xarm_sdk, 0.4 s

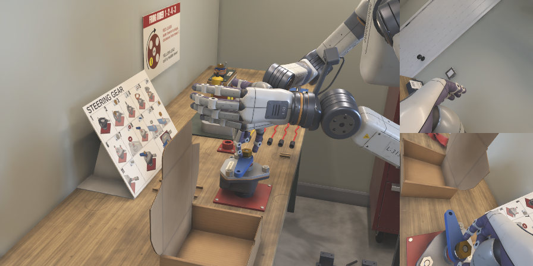R 406 64 148, 0 -1 -100, 69 72 -1, 22, tips 14 20 124, 17 72 125, 6 43 70, -10 40 61, -22 40 55. L 400 465 459, 91 -40 3, -40 -91 -9, 96, tips 15 12 123, 21 -106 124, 4 -106 125, -13 -107 122, -28 -104 102. Base. Camera 199 1282 725, 25 -88 -39, -96 -29 2
right.set_servo_cartesian([406.0, 63.6, 148.3, -179.3, 0.4, 136.3])
right.set_gripper_position(199)
right.move_thumb(14.2, 20.3, 124.1)
right.move_index(17.3, 72.3, 125.4)
right.move_middle(6.2, 43.2, 70.5)
right.move_ring(-10.0, 39.9, 61.1)
right.move_little(-21.6, 40.0, 54.9)
left.set_servo_cartesian([399.7, 465.0, 458.5, -72.6, -84.6, -131.1])
left.set_gripper_position(850)
left.move_thumb(15.0, 12.0, 123.1)
left.move_index(21.1, -105.6, 124.2)
left.move_middle(4.0, -106.2, 125.3)
left.move_ring(-12.6, -106.9, 121.5)
left.move_little(-28.2, -104.4, 102.2)
base.move(0.0, 0.0, 0.0)

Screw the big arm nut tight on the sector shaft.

right.set_servo_cartesian([407.2, 64.3, 149.5, -179.4, -0.1, 184.0])
right.set_gripper_position(195)
right.move_thumb(14.4, 20.2, 124.2)
right.move_index(15.5, 71.9, 125.4)
right.move_middle(6.3, 43.8, 73.2)
right.move_ring(-10.0, 40.1, 65.9)
right.move_little(-20.6, 38.4, 58.5)
left.set_servo_cartesian([399.6, 466.6, 457.9, -72.1, -84.6, -131.6])
